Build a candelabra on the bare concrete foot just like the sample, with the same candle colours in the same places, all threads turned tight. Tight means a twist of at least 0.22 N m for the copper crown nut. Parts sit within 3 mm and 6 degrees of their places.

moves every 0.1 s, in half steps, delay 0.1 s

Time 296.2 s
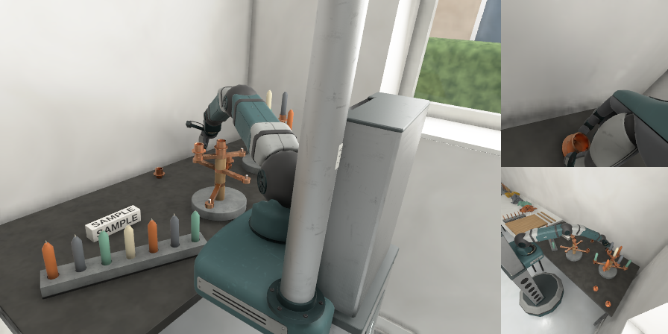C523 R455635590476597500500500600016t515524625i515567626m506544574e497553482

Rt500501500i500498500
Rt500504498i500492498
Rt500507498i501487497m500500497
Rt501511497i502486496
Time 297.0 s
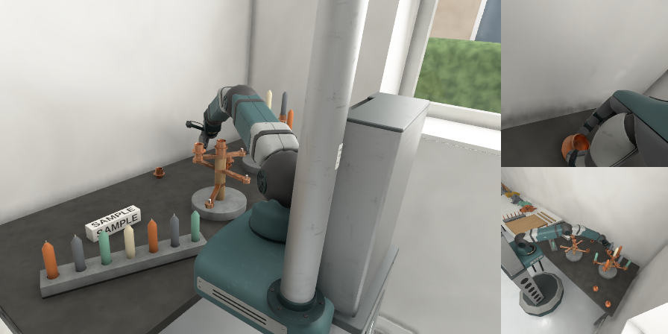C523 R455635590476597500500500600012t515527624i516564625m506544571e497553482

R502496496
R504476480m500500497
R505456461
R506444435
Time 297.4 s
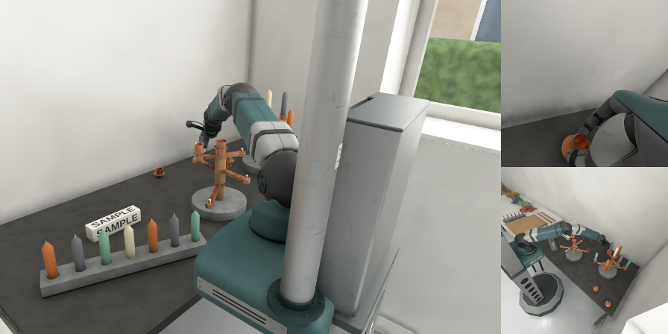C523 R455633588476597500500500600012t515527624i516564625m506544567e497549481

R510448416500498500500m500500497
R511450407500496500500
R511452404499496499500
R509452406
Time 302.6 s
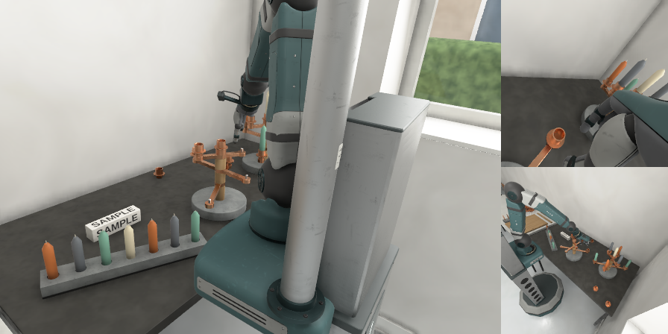C523 R496590521484599501504500600025t515519624i515574626m506543574e519488421

R613500530500520494500
R610500533497518494500
R608502540497516494500
R607502547500516494500
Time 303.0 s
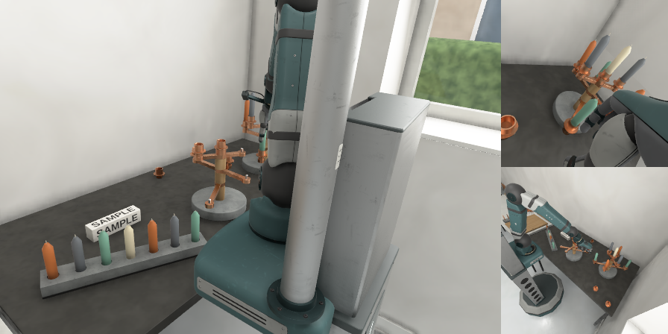C523 R518590528488599502517501599025t515519624i515574626m506543574e522488424

R602500556500514494500
R597500563500512494500
R590502570499510496500
R585502574500510497500
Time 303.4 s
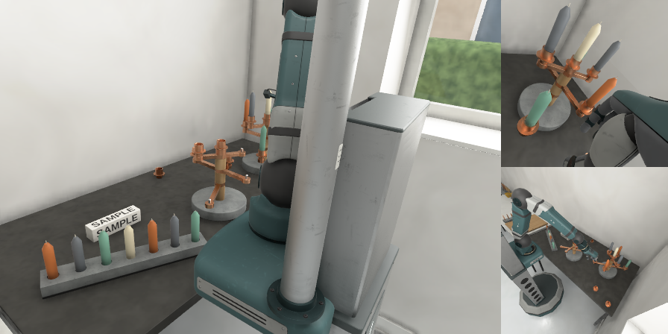C523 R538590540491600502527501596025t515519624i515574626m506543574e526492434

R585508574500508497500
R585516571502508496500
R586528565502506496500
R585540558500506494500
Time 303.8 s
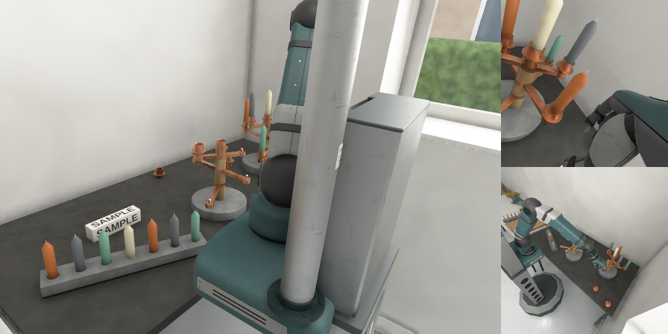C523 R553592553493600502532501595025t515519624i515574626m506543574e533499448

R582554550499506496500
R580562544500506497500
R579568540502506496500
R579568537502506496500
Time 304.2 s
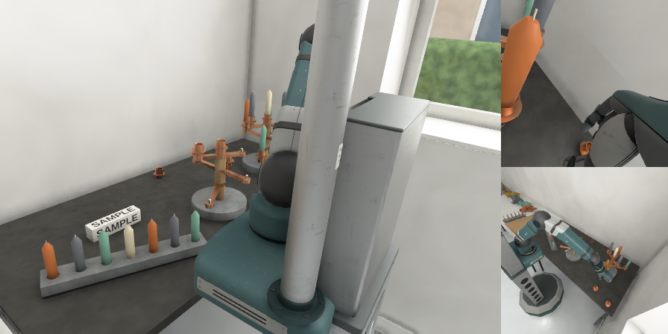C523 R572604565496600501537501593025t515519624i515574626m506543574e541511460

R577570535500504497500
R575568535500504497500
R569564532500504497500
R562556530500502497500
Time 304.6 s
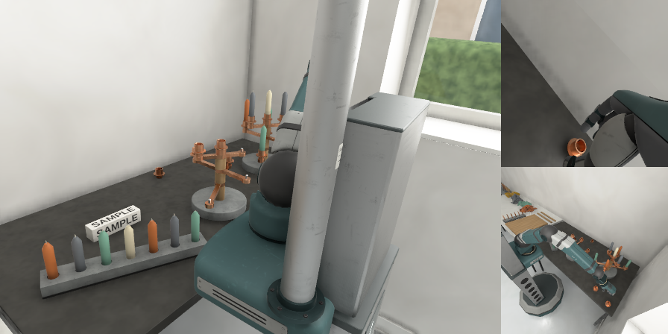C523 R588618573498600500540501592025t515519624i515574626m506543574e549526470

R552546525500502497500
R540538518
R524520508
R508506503501500499500
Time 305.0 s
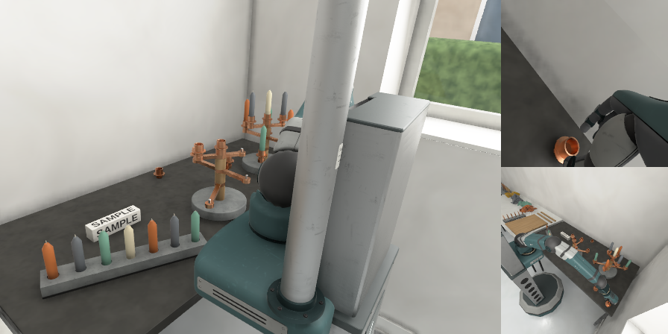C523 R598627577500600499542501591025t515519624i515574626m506543574e555540475

hold
R500500500
R500504500
R499518501
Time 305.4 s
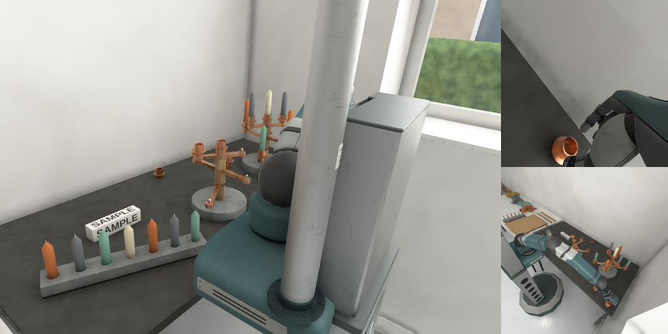C523 R599627578500600500542500591025t515519624i515574626m506543574e556541476

R497534500
R499536501
R499528501
R500516500
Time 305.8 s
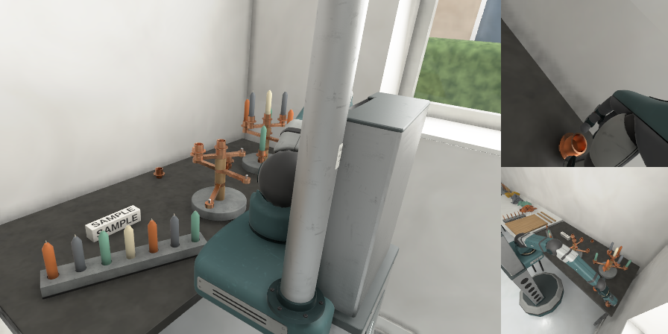C523 R598633578500600500542500591025t515519624i515574626m506543574e556545477

hold
hold
Rt500505500i500495500
hold
Rt500505500i500495500
